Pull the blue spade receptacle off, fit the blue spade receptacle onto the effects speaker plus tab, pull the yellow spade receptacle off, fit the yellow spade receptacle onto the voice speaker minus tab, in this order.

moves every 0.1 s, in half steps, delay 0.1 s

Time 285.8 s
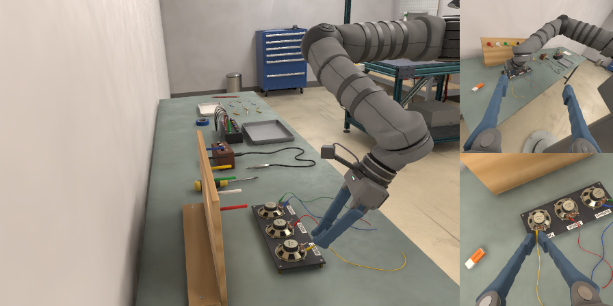C522 R540614409446584505509500600008e555526479 L621554386430529565565489575124e724597345

hold
hold
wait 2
R496506501
R493512503498500500500
R489520504
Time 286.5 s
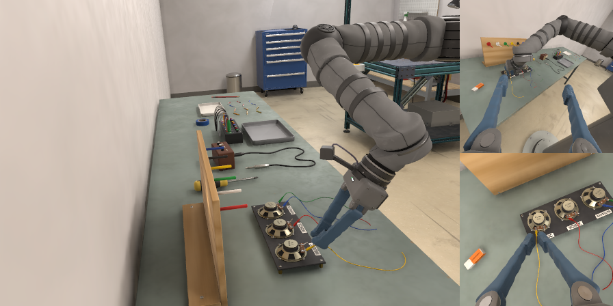C522 R539616409446584505509500600008e555527480 L621554386430529565565489575124e724597345

R485522501
R485520501
R487518501
R491514502
R494510501
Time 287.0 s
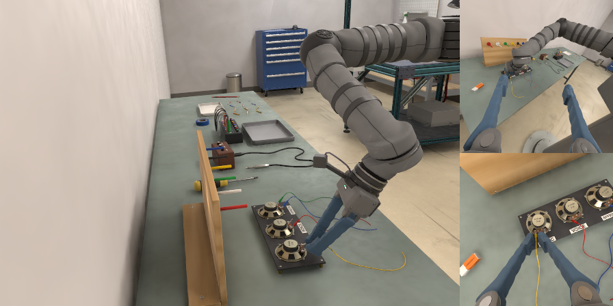C522 R536620410446584504509500600008e554530481 L621554386430529565565489575124e724597345

R496506499
R498504500
hold
hold
R500500500500500500492
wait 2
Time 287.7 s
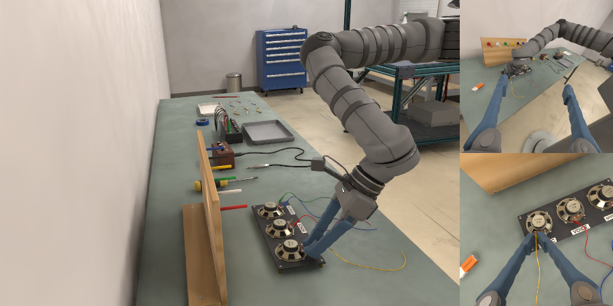C522 R536621410446584504509501600008e554530481 L621554386430529565565489575124e724597345

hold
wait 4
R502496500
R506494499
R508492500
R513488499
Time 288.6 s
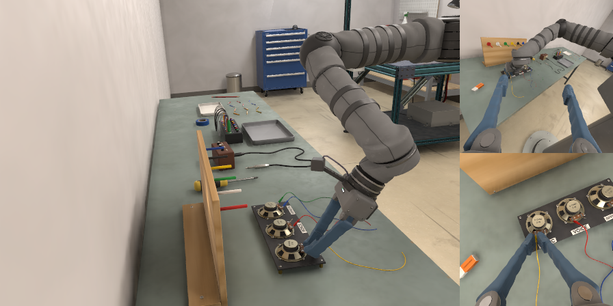C522 R536621410446584504509500600004e554530481 L621554386430529565565489575124e724597345

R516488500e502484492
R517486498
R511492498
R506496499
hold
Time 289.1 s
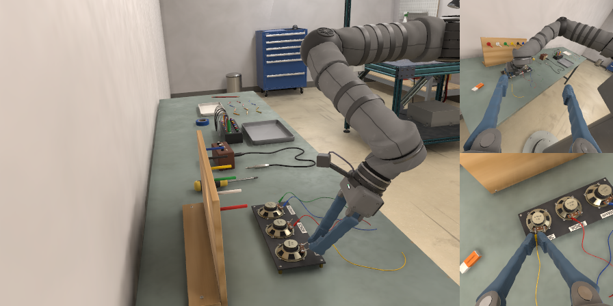C522 R539618409446584504509500600005e555528480 L621554386430529565565489575124e723597345

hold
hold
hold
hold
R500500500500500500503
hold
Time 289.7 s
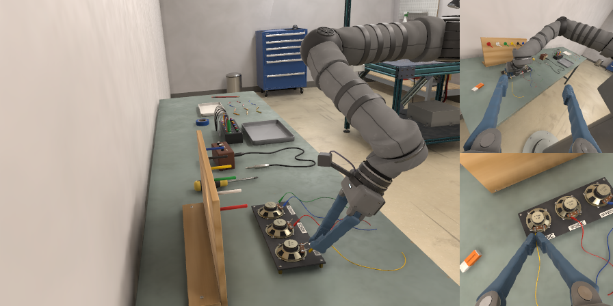C522 R539618409446584504509501600000e555528480 L621554386430529565565489575124e723597345

hold
hold
hold
hold
hold
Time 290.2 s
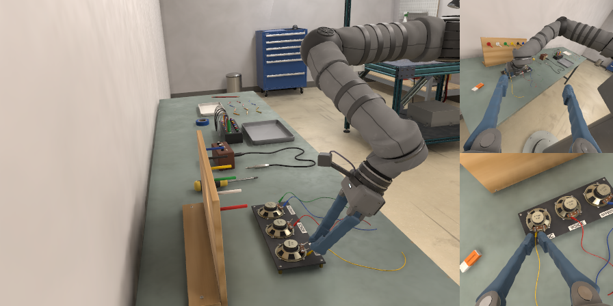C522 R539618410446584504509500600008e555528480 L621554386430529565565489575124e724597345

R498502498502500490500
R497504497503502478500
R496506499505502466500
R496508501506502462500
R498508502507502459500
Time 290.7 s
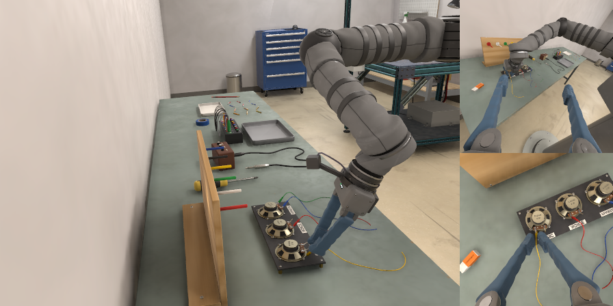C522 R538619409461592508510496599008e554529481 L621554386430529565565489575124e724597345

R500508502505502458500
R500508500504502464500
R500508500503500470500
R500510500502500482500
R498508500
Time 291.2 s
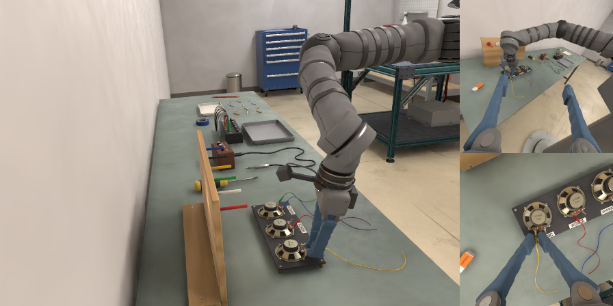C522 R538621409487598512509490599008e554532481 L621554386430529565565489575124e724597345

R500506500
R500504500
hold
hold
hold
R500500500500500500492
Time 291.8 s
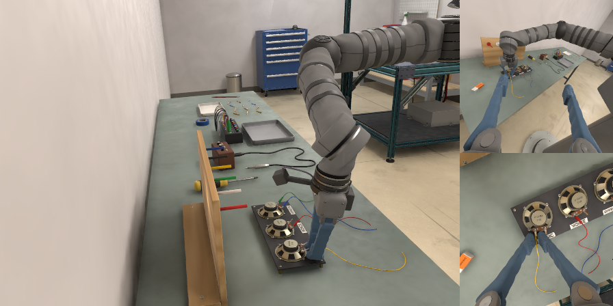C522 R538622409487598512509489599008e554532481 L621554386430529565565489575124e724597345

hold
hold
hold
hold
hold
hold
